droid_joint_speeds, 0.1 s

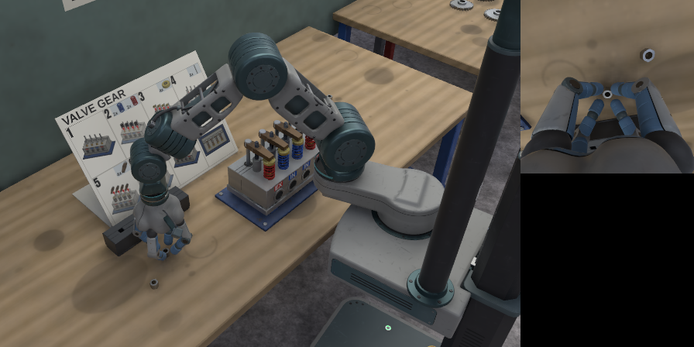R joints -12 -36 35 101 0 44 24, 495 331 28, 0 0 -100, 92 40 0, 25, tips 0 -22 157, 22 0 157, 0 22 157, -22 0 158. Torso joints 586. Base. Camera -172 883 996, 43 -61 -67, -82 -58 -1

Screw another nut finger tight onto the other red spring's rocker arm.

[-0.01, -0.01, 0.08, 0.02, 0.00, -0.10, 0.01, 0.85, 0.000, 0.000, 0.000, 0.000, 0.000, 0.000, 0.000, 0.000, 0.000, 0.000, 0.000, 0.000, 0.000, 0.000, 0.000, 0.00]
